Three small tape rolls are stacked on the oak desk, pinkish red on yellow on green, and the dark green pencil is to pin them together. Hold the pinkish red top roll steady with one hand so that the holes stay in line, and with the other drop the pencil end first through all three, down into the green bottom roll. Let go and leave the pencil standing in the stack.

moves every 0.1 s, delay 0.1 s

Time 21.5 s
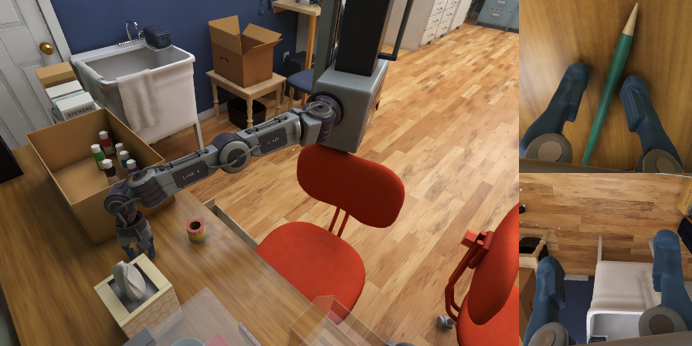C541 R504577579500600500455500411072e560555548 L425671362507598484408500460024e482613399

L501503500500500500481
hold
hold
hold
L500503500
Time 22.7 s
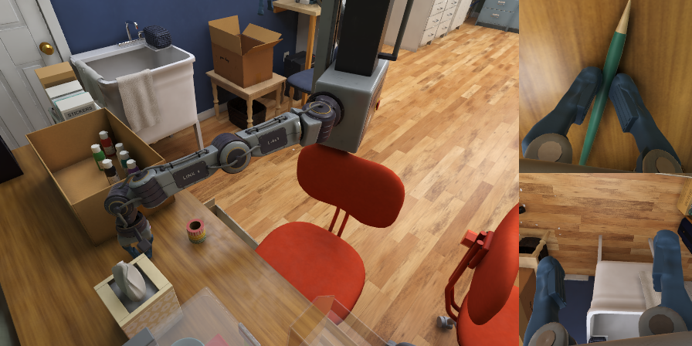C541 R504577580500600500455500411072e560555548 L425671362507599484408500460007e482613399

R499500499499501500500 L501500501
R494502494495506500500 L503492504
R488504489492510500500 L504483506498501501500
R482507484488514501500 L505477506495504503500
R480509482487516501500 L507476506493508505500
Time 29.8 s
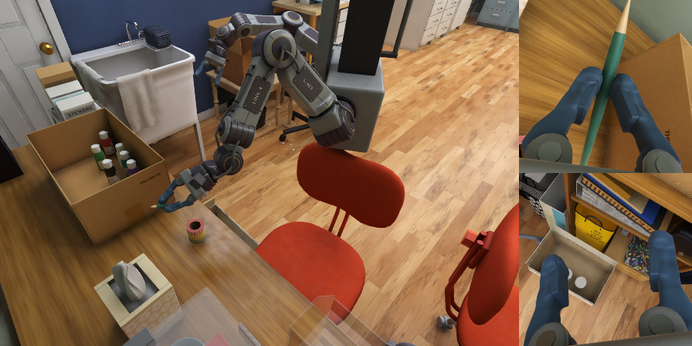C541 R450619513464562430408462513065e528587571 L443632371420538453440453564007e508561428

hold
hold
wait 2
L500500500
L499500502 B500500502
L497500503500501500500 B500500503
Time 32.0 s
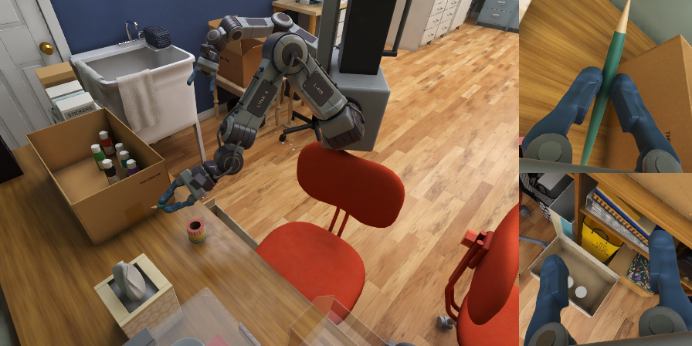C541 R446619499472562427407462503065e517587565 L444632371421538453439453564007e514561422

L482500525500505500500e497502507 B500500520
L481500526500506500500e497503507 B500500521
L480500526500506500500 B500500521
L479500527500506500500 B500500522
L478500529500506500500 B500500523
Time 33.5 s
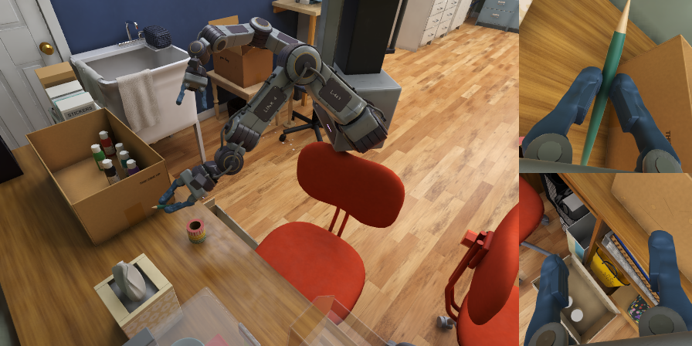C541 R445619465493562422410462478065e497587548 L444632371421538453439453564007e522566421

L477500531500507500500 B500500525
L477500531500507500500 B500500524
L477500531500507500500 B500500524
L477500530500506500500 B500500524
L478500530500506501500 B500500524
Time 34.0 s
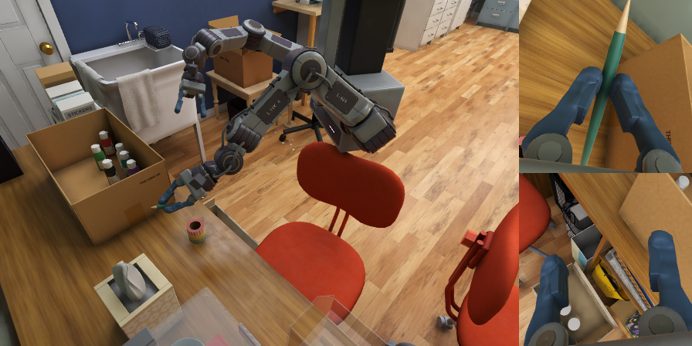C541 R447619453500562422412462470065e490587540 L444632371421538453439453564007e525569421

L478500530500506501500 B500500523
L478500529500507500500 B500500522
L479500528501506500500 B500500522
L480500527500506500500 B500500522
L480500527500506500500 B500500521
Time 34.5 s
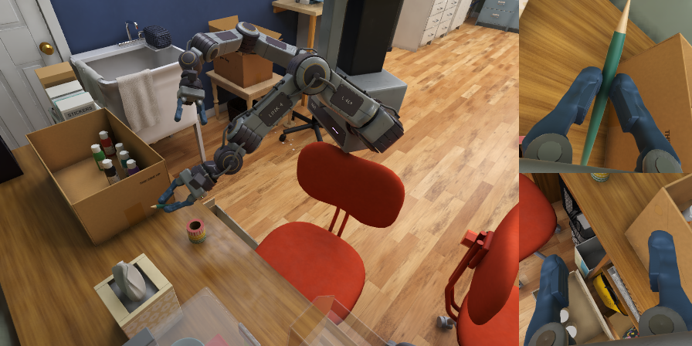C541 R449619442507562422415462462065e485587533 L443632371420538453439453564007e528572421

L481500526500506500500e496505505 B500500520
L481500525500506500500e496505504 B500500519
L482499523500505500500e496505504 B500500518
L483500523500505500500 B500500518
L484500522500505500500 B500500517
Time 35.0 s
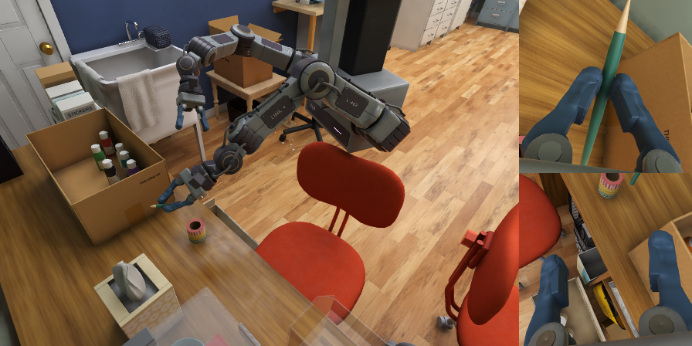C541 R452619433513562423419462456065e481587526 L443632371420538453440453564007e531574420

L485500521500505500500 B500500516
L486500519500504500500 B500500515
L486500518500504500500 B500500514
L487500517500504501500 B500500513
L488500516 B500500512
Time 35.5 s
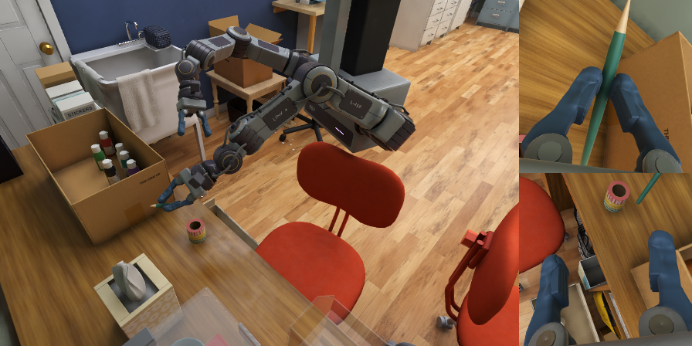C541 R455619426517562424421462451065e478587520 L443632372420538454440453565007e532577420

L490500514500503500500 B500500511
L491500512500503500500 B500500509
L492500511 B500500508
L492500510500502500500 B500500507
L494500508500502500500 B500500506
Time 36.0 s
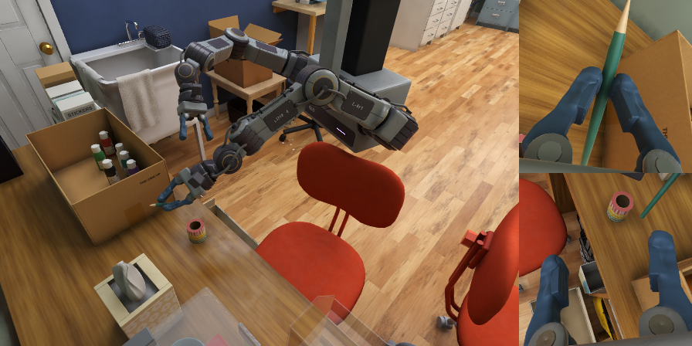C541 R457619421520562424423462448065e477587517 L443632372420538454440453565007e533578420

L495500506 B500500505
L496500504 B500500504
L497500503
hold
hold
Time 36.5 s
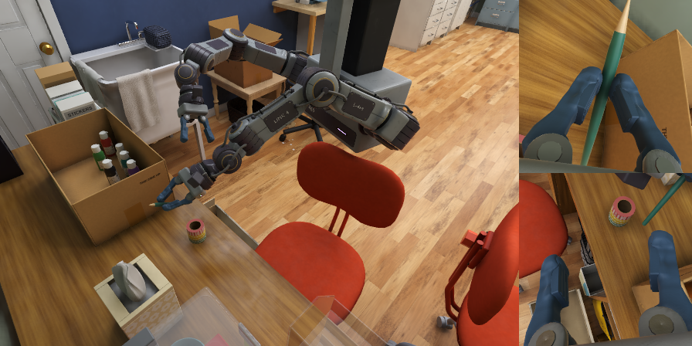C541 R458619419522562425424462447065e476587515 L442632373420538454440453565007e534579420

L500500501
hold
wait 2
R502505496498506498500 L502498500498504502500e503495494
R504510491495512497500 L505497501496509505500e506492488
R507514487493517495500 L507496501495514507500e508489481
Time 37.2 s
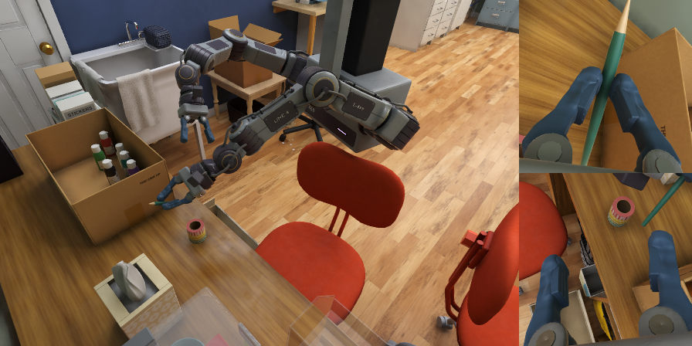C541 R458620419520561424422462450065e476587515 L442632373419537455442453567007e534579420

R508516484492520494500 L508495501494516508500e509490478
R508517482491522493500 L508494501494517509500e507493479
R508519480491523493500 L509495502493518510500e505497482
R508520479491523494500 L509496502493518510500
R508520478491522494500 L509497502493518510500
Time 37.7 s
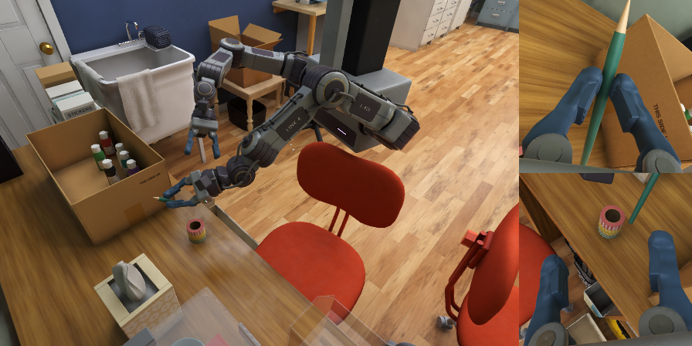C541 R461627412501552414408466479065e473595518 L446630374407523472464455582007e537576413

R507520477491522494500 L509497501493518510500
R506520476491523493500 L509497501493518510500
R506521476491523494500 L509498501493518510500
R506521476491523494500 L508498502493518510500
R505522477491523494500 L508499502493518510500e490530486
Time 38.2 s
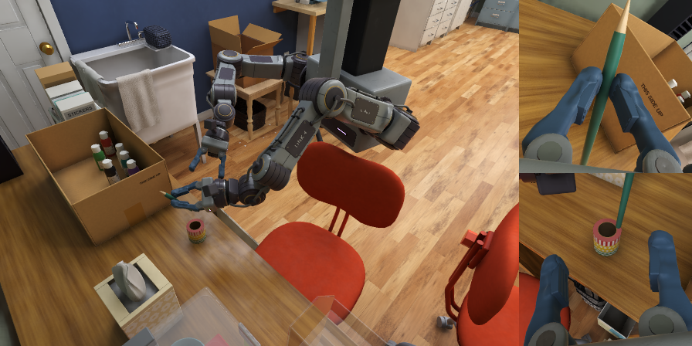C541 R464635402477542412404474512065e472603512 L449629375401509494491461592007e536580408

R503521477491523494500 L508500502493518510500e488537488
R502521477491522494500 L507501502493518510500e487542492
R500521478491523494500 L507501503493519509500e489545492
R499521479491523494500 L506502505493519509500e493545488
R498520480491523494500 L505503506493519509500e498543482
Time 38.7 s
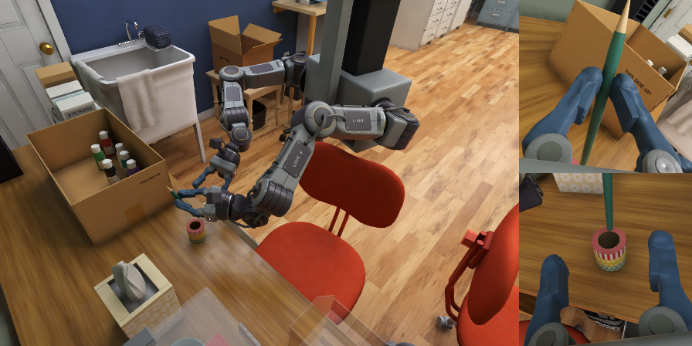C541 R465644393454535418412487545065e475612498 L452628375402496518519471594007e531594403

R496519482492522494500 L504505506493519510500e504541476
R495517484492520494500 L504506505494518509500e507536474
R494516486494515496500 L504507504495516508500
R494515488 L504507504496512506500
R495511492 L503505503497508504500
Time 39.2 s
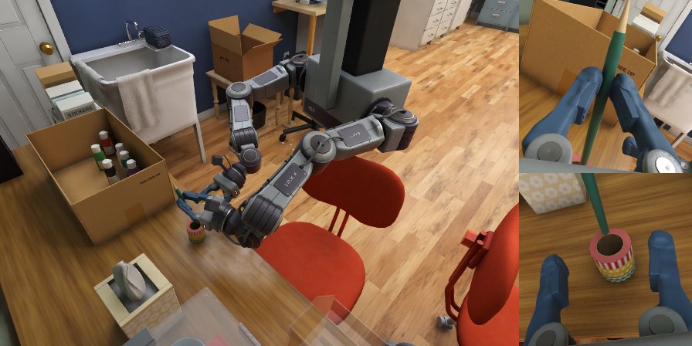C541 R463651386436531430426500568065e482620485 L454630376410487542544484588007e533609395

hold
hold
R500501499
hold
hold
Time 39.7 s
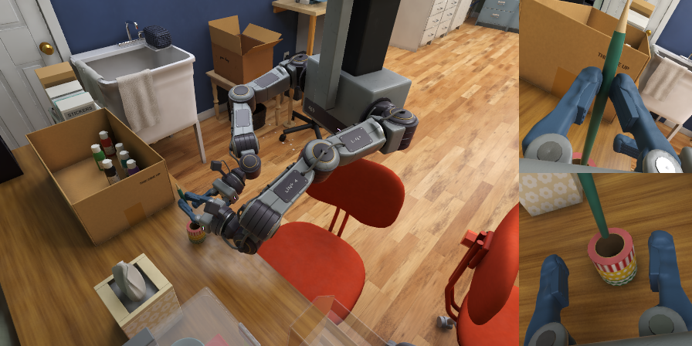C541 R462653384434531431428500569065e485622483 L454631377413486547549486586007e535613391

R497505498
R494509495
R491513492
R489515489
R488515488500501500500
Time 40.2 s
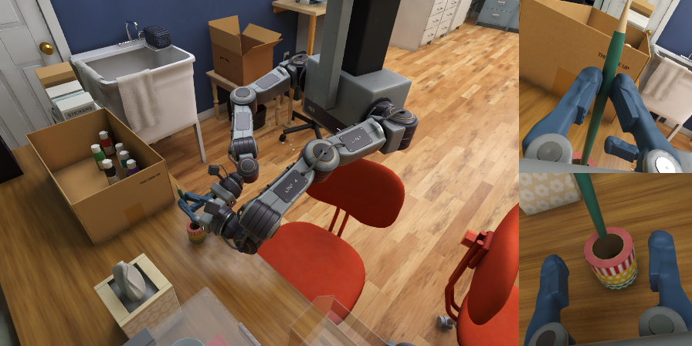C541 R460656382434531431428500569065e486623481 L454631377413486547549486586007e535613391

R488513487
R489509489
R491506491
R494503495
hold
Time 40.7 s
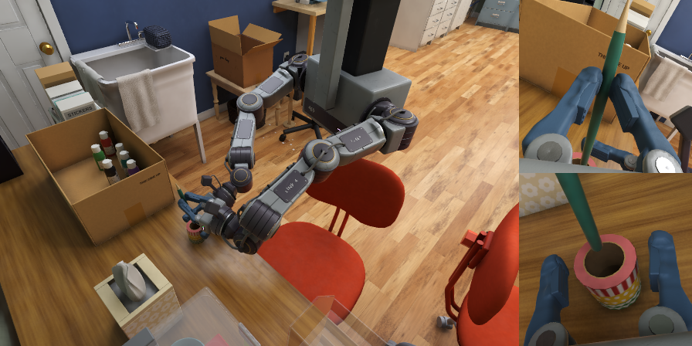C541 R456661378434531432428500569065e492625476 L454631377413486547549486586007e535613391

hold
hold
R500500499500500499477
hold
hold
hold
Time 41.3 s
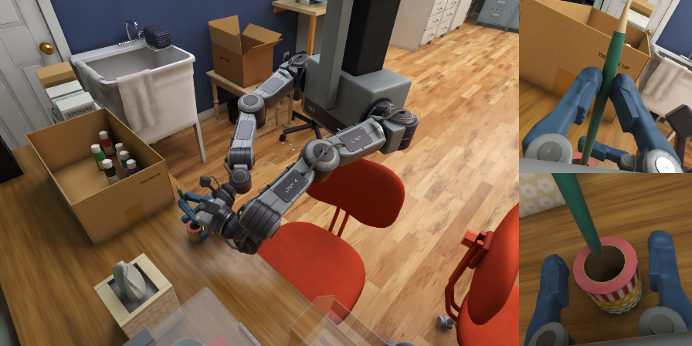C541 R455661377434531432428500570062e493626475 L454631377413486547549486586007e535613391

hold
hold
hold
hold
L500505500
L499510500e498506504
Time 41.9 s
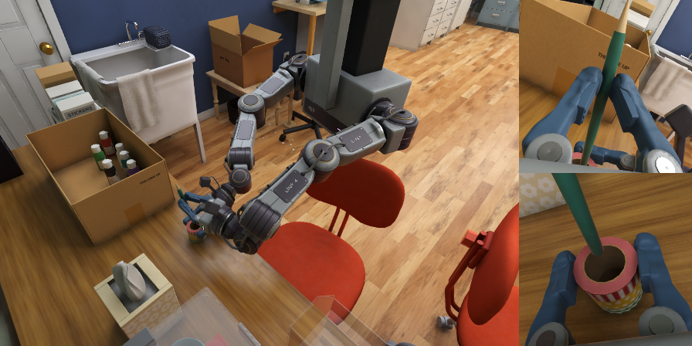C541 R455661377434531432428500569045e493626475 L454631377413486547549486586007e535613391

L499516500e498510506
L499518501e496511508
L499520501e497512508
L500521500
L500520500
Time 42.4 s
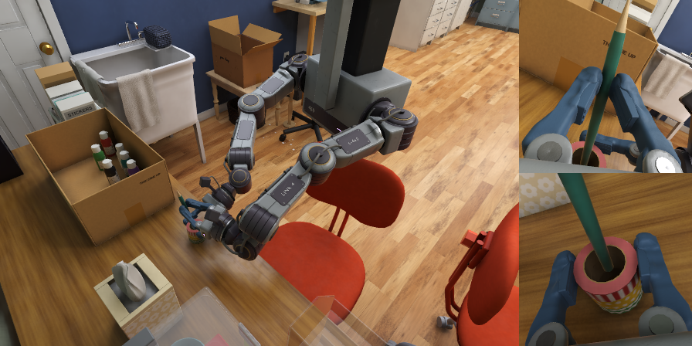C541 R455661377434531432428500569045e493626475 L454637377413486547549486586007e534616393

L500519500
L499517500
L499515499
L500512499
L500509499
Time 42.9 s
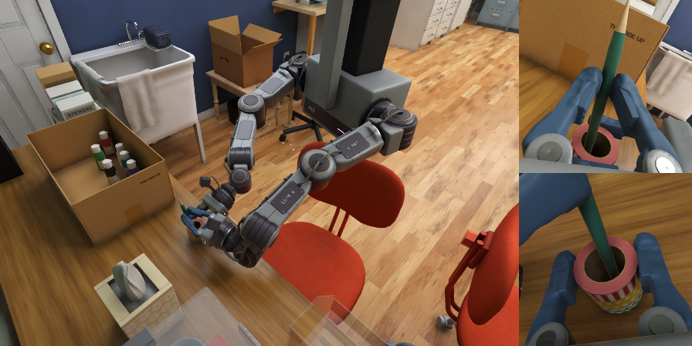C541 R455661377434531432428500569045e493626475 L454645377413486547549486586007e535621392

hold
hold
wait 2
L500500500500500500530
hold
hold
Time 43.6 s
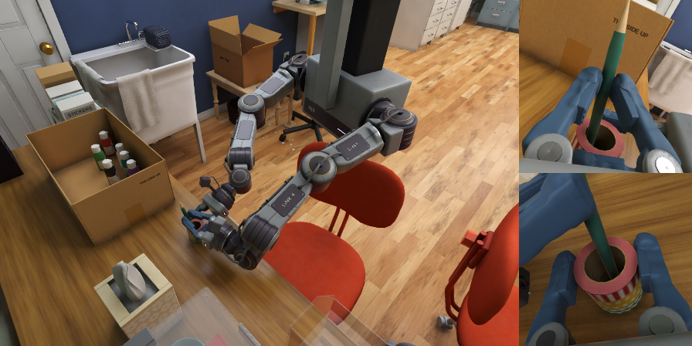C541 R455661377434531432428500569045e493626475 L454646377413486547549486586007e535622392

hold
hold
hold
hold
hold
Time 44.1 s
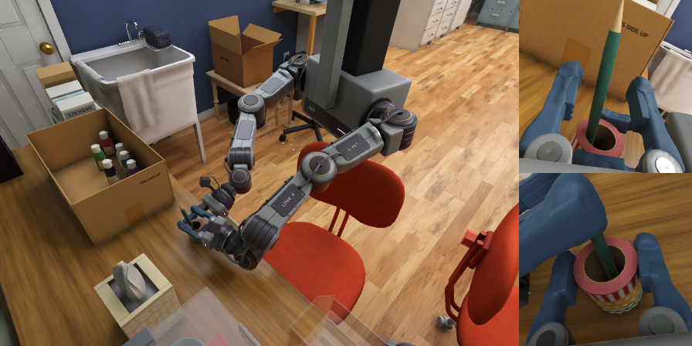C541 R455661377434531432428500569045e493626475 L454646377413486547549486586037e535622392

R500500500500500500520 L505500498
L513499493e499500505
L524497487e498500504
L533492481e498503506
R502499502 L536487479e498507508
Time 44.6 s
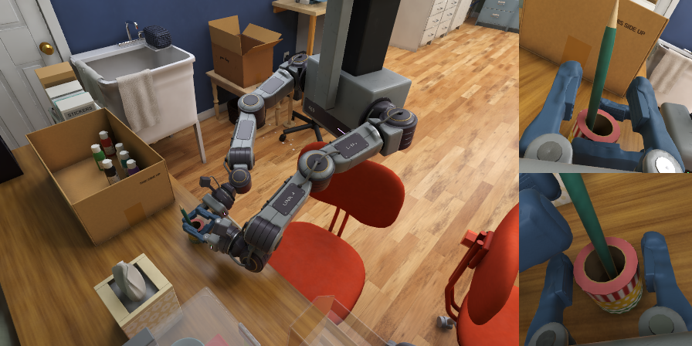C541 R455661377434531432428500569059e493626475 L459646374413487547549486586037e534622393

R506499506 L532483482e497510510
R509497510 L525479485e495510516
R512496513 L521478488500501502500e489506530
R518492518 L520478490e486497535
R523488524 L519480492e486485531
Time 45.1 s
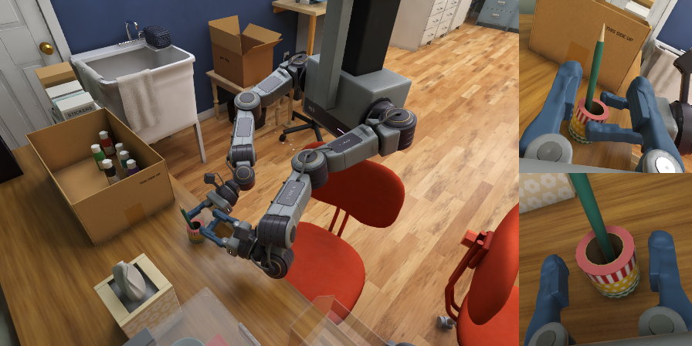C541 R458660380434531432428500569065e490625478 L470639367413486547549487586037e532625399

R528483528 L514487495501500499500e491483520
R529478530 Le496488511
R526475527 L503499500501499499500
R521476522
R514482514
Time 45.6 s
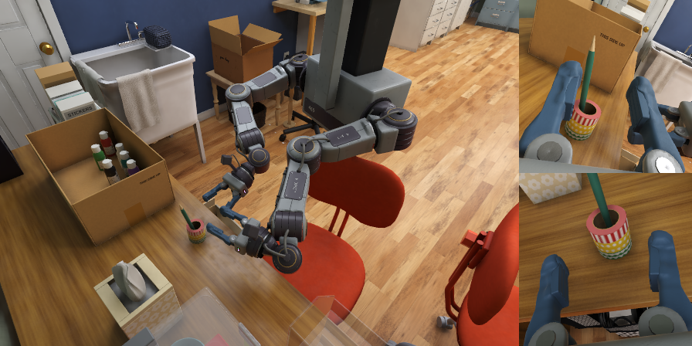C541 R469653392434532431428500569065e482623487 L475634365413486547549486586037e529621407

hold
hold
hold
hold
hold
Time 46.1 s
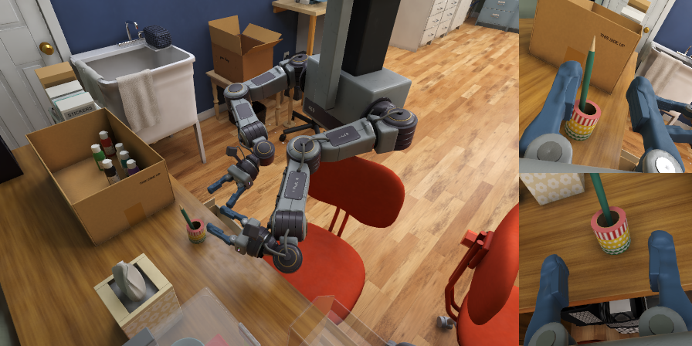C541 R472649394434531432428500569065e480623490 L475634365413486547549486586037e529621407

hold
hold
hold
hold
hold
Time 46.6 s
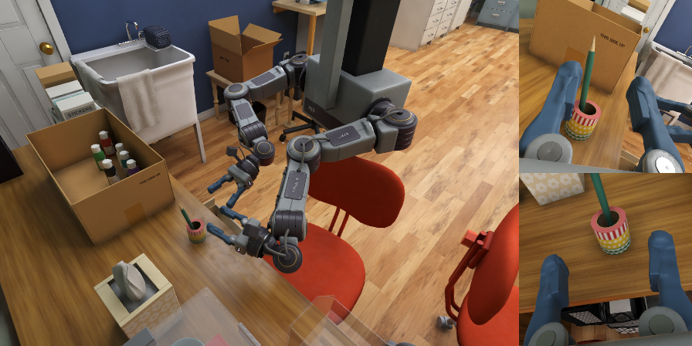C541 R472649394434531432428500569065e480623490 L475634365413486547549486586037e529621407

done
